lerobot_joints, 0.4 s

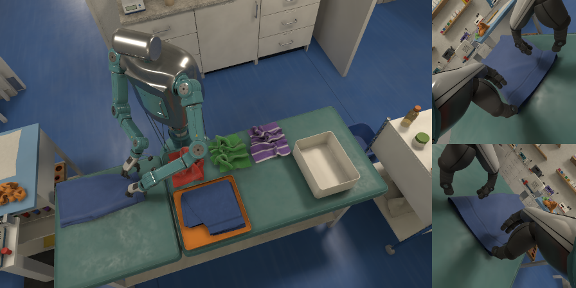R joints 42 -7 -70 76 -12 -92 85, 475 55 759, 7 -3 -100, 95 -32 8, 47, tips 15 18 124, 21 78 125, 4 82 125. L joints 49 36 -57 77 73 -44 -29, 555 167 759, 4 -6 -100, -61 79 -7, 56, tips 15 -12 124, 21 -83 125, 4 -84 125. Torso joints 290. Base. Camera 806 975 2253, -42 -35 -84, -55 83 -7
{"right_j1.pos": 42.1, "right_j2.pos": -7.0, "right_j3.pos": -69.7, "right_j4.pos": 75.6, "right_j5.pos": -12.0, "right_j6.pos": -91.9, "right_j7.pos": 85.3, "right_grip.pos": 49, "right_thumb_x.pos": 15.4, "right_thumb_y.pos": 18.2, "right_thumb_z.pos": 123.9, "right_index_x.pos": 20.9, "right_index_y.pos": 78.5, "right_index_z.pos": 124.9, "right_middle_x.pos": 3.9, "right_middle_y.pos": 82.0, "right_middle_z.pos": 125.0, "left_j1.pos": 49.4, "left_j2.pos": 35.7, "left_j3.pos": -57.3, "left_j4.pos": 76.8, "left_j5.pos": 72.6, "left_j6.pos": -43.5, "left_j7.pos": -29.2, "left_grip.pos": 59, "left_thumb_x.pos": 15.0, "left_thumb_y.pos": -12.2, "left_thumb_z.pos": 124.2, "left_index_x.pos": 20.9, "left_index_y.pos": -83.1, "left_index_z.pos": 125.4, "left_middle_x.pos": 4.2, "left_middle_y.pos": -84.2, "left_middle_z.pos": 125.2, "t1.pos": 290.2, "forward.pos": 0.0, "left.pos": 0.0, "turn_left.pos": 0.0}

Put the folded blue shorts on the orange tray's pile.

{"right_j1.pos": 45.4, "right_j2.pos": -6.5, "right_j3.pos": -76.8, "right_j4.pos": 68.6, "right_j5.pos": -6.0, "right_j6.pos": -86.2, "right_j7.pos": 92.3, "right_grip.pos": 58, "right_thumb_x.pos": 15.4, "right_thumb_y.pos": 11.4, "right_thumb_z.pos": 124.2, "right_index_x.pos": 21.2, "right_index_y.pos": 81.9, "right_index_z.pos": 125.1, "right_middle_x.pos": 3.8, "right_middle_y.pos": 83.0, "right_middle_z.pos": 125.3, "left_j1.pos": 48.3, "left_j2.pos": 32.0, "left_j3.pos": -57.9, "left_j4.pos": 69.1, "left_j5.pos": 74.7, "left_j6.pos": -40.7, "left_j7.pos": -35.8, "left_grip.pos": 61, "left_thumb_x.pos": 15.3, "left_thumb_y.pos": -9.8, "left_thumb_z.pos": 124.2, "left_index_x.pos": 20.9, "left_index_y.pos": -83.5, "left_index_z.pos": 125.4, "left_middle_x.pos": 4.1, "left_middle_y.pos": -83.8, "left_middle_z.pos": 125.2, "t1.pos": 290.0, "forward.pos": 0.1, "left.pos": -0.2, "turn_left.pos": 0.0}
